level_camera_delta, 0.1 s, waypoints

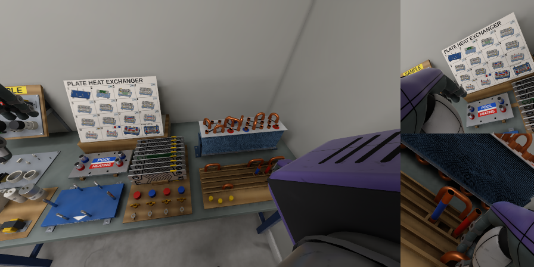R 341 567 305, 0 100 0, -12 0 99, 10, tips 15 33 125, 24 58 126, 7 58 126, -10 40 66. L -322 165 179, 0 100 0, 45 0 -89, 96, tips 15 12 123, 21 -106 124, 4 -106 125, -13 -107 122. Base. Head -27 44. Camera 609, 0 70 72, 100 0 0

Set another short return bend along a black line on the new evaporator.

R500500500499499500490t501514495i499496498m499496498r500500497 L500500500500500500500 B500500500 E499500
